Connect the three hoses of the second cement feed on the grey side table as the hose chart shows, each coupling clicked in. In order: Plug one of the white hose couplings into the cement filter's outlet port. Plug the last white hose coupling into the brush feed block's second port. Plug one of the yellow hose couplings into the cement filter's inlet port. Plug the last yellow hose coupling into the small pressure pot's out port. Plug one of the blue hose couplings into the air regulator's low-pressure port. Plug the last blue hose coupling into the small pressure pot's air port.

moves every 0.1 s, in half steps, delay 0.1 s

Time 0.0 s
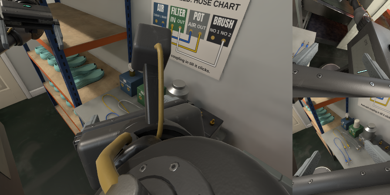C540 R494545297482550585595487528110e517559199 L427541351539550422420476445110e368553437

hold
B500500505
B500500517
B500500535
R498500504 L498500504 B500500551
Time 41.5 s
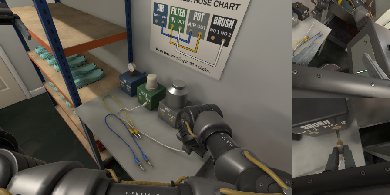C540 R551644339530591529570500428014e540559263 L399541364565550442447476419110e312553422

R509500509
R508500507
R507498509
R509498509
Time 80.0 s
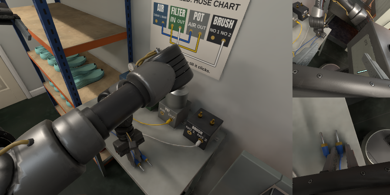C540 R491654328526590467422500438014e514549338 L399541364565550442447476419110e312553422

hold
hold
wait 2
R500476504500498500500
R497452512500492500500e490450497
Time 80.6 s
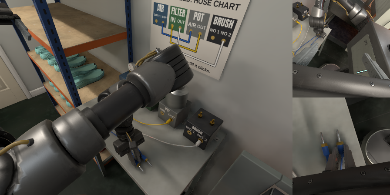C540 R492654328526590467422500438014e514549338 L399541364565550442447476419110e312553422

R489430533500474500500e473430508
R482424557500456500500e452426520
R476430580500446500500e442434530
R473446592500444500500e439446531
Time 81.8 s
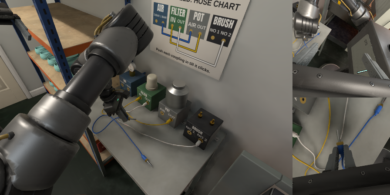C540 R477635374541591497495499400014e487532353 L399541364565550442447476419110e312553422

R463500611502452502500e454506522
R463500609502450502500
R463500607502450500500
R461502607502450500500
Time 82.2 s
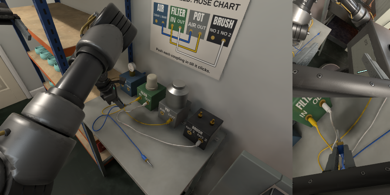C540 R470635395539591510527499404014e477532357 L399541364565550442447476419110e312553422

R461510609502448502500e474536520
R464516605502446502500e484544519
R479526589502454502500e499554516
R499532568502468500500e509560513
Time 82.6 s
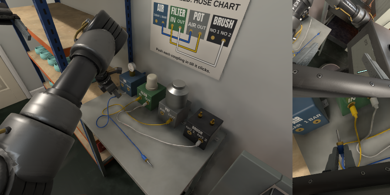C540 R462637416533592523558499419014e471538361 L399541364565550442447476419110e312553422

R515536545502484500500e519562508
R522532530
R515520515
R508508505
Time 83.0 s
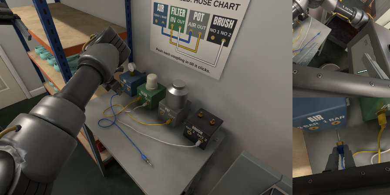C540 R463643427529592528570500428014e472549363 L399541364565550442447476419110e312553422

hold
hold
hold
R502500502
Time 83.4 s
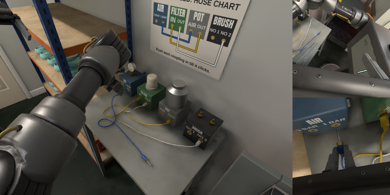C540 R464644427529591528570500428014e472550363 L399541364565550442447476419110e312553422

R506500504
R506500506500500502500
R507500509
R509500509e506512500
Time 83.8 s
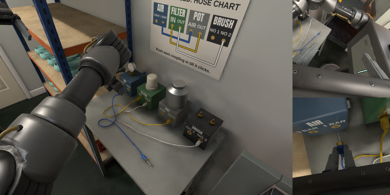C540 R465644428529592528570500428014e472550363 L399541364565550442447476419110e312553422

R511500509e508518501
R509500507e506518502
R509498509
R509498509
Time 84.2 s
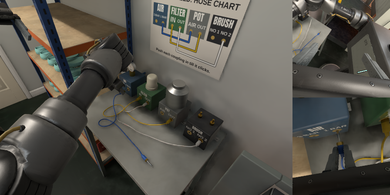C540 R467644430528592528570500428014e474553363 L399541364565550442447476419110e312553422

R509500509
R509500509
R509500509
R511500511
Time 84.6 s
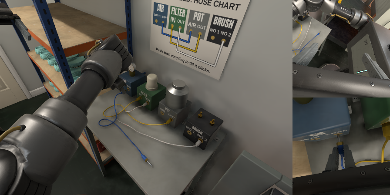C540 R468644431528592528570500428014e474553364 L399541364565550442447476419110e312553422

R513500511502500498500
R513500511
R513500511
R515500513502502496500
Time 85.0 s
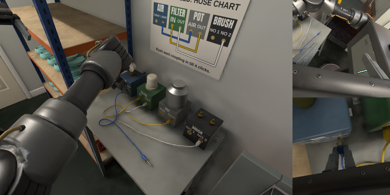C540 R469644432528592528570500428014e473554364 L399541364565550442447476419110e312553422

R517500515
R521500518504500496500
R523500520
R521500518
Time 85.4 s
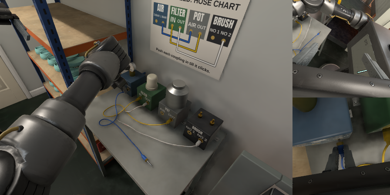C540 R470644433529592527570500428014e472555364 L398541364565550442447476419110e312553422

hold
R511500511
R508500507
R504500502502502498500
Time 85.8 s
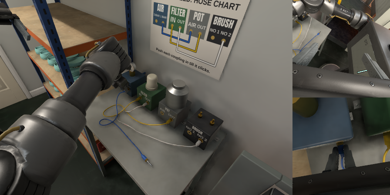C540 R471644434529592528570500428014e473555364 L398541364565550442447476419110e312553422

R502500500
R498500498500500500500
hold
R496500496
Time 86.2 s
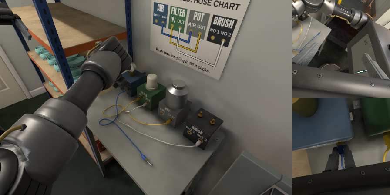C540 R471644434529591528570500428014e473555364 L399541364565550442447476419110e312553422

hold
hold
hold
R500498498500500500500
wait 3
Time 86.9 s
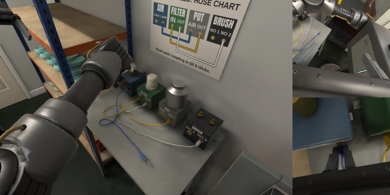C540 R471644434529591528570500428014e473555364 L399541364565550442447476419110e312553422

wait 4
R500500498500500500518
hold
hold
hold
R500498500
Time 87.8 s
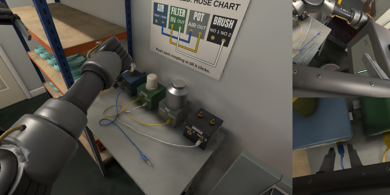C540 R471644434529591528570500428032e473555364 L399541364565550442447476419110e312553422

R494486496
R487468487500502500500
R485460463500514500500
R488468429500534500500
